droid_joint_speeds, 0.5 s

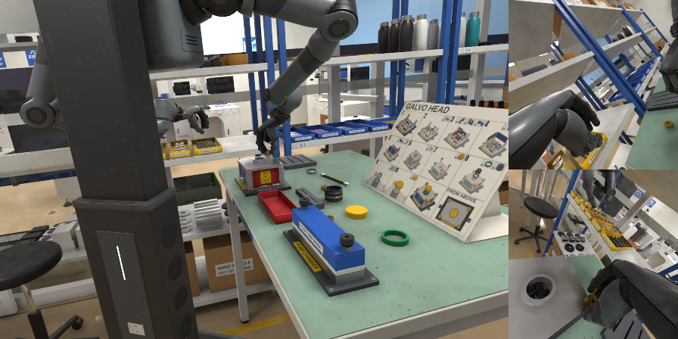R joints 37 72 -77 112 73 -22 -19, 458 -197 109, 0 0 -100, 44 90 -1, 24, tips 17 26 124, 25 68 124, 6 67 124, -13 40 67. L joints -10 37 -54 116 -62 -44 88, 437 56 207, 56 -12 -82, -81 14 -57, 12, tips 16 -32 123, 25 -61 124, 6 -61 125, -13 -40 67. Torso joints 860. Base. Camera -687 -522 377, 91 31 -28, 30 -95 -8

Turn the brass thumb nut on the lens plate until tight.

[-0.48, -0.08, 0.37, 0.06, -1.00, -0.10, 1.07, 0.98, 0.004, 0.039, -0.014, -0.003, -0.015, -0.004, 0.000, -0.016, -0.008, 0.000, 0.000, -0.006, 0.00, 0.00, 0.00, 0.00, 0.00, 0.00, 0.00, 0.87, 0.000, 0.000, 0.000, 0.000, 0.000, 0.000, 0.000, 0.000, 0.000, 0.000, 0.000, 0.000, 0.000, 0.000, 0.000, -0.002]
